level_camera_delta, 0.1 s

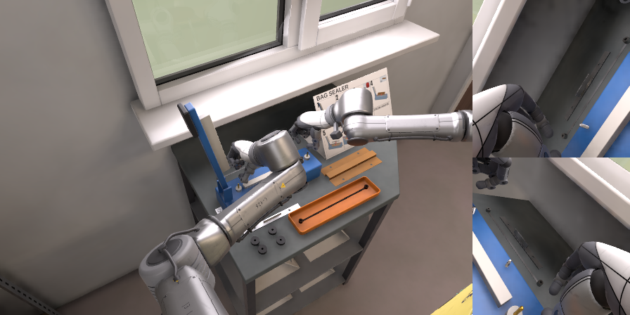R 180 710 703, -5 100 4, -79 -7 60, 9, tips 17 32 122, 18 69 124, 7 47 80, -11 43 71. L -30 693 579, -37 93 -7, 33 6 -94, 8, tips 17 -33 122, 18 -69 124, 7 -47 79, -11 -43 71. Base. Camera 1506, -4 73 68, 100 5 0

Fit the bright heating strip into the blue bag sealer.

R464502527501501500501t500500500i500499500m500500500r500500499 L459510529501493501499t500500500i500500500m500500500r500500500 B500500500
